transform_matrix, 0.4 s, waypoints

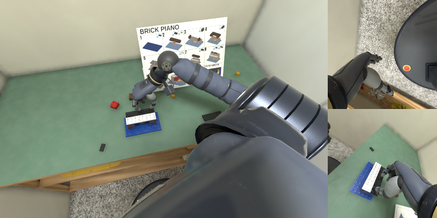R 405 -228 897, -8 3 -100, 53 85 -1, 23, tips 15 21 124, 16 73 125, 6 44 73, -10 40 65, -21 39 58. L 32 271 460, -72 -21 -66, -53 -44 72, 96, tips 15 12 123, 21 -106 124, 4 -106 125, -13 -107 122, -28 -104 102. Base. Head -43 58. Camera 99 -48 1436, 39 -36 -85, -69 -73 0
right matrix: -0.847 0.526 -0.078 0.405 0.526 0.850 0.031 -0.228 0.083 -0.015 -0.996 0.897; gripper: 0.023; thumb: 0.015 0.021 0.124; index: 0.016 0.073 0.125; middle: 0.006 0.044 0.073; ring: -0.010 0.040 0.065; little: -0.021 0.039 0.058
left matrix: 0.442 -0.532 -0.722 0.032 -0.872 -0.445 -0.206 0.271 -0.212 0.720 -0.660 0.460; gripper: 0.096; thumb: 0.015 0.012 0.123; index: 0.021 -0.106 0.124; middle: 0.004 -0.106 0.125; ring: -0.013 -0.107 0.122; little: -0.028 -0.104 0.102
base: 0.000 0.000 0.000
head: -0.758 1.012

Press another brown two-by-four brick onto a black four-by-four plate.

right matrix: -0.799 0.601 -0.006 0.527 0.601 0.799 0.007 -0.261 0.009 0.001 -1.000 0.889; gripper: 0.030; thumb: 0.015 0.015 0.124; index: 0.015 0.077 0.125; middle: 0.006 0.044 0.074; ring: -0.010 0.040 0.066; little: -0.021 0.039 0.059
left matrix: 0.442 -0.532 -0.722 0.032 -0.872 -0.445 -0.206 0.271 -0.212 0.721 -0.660 0.460
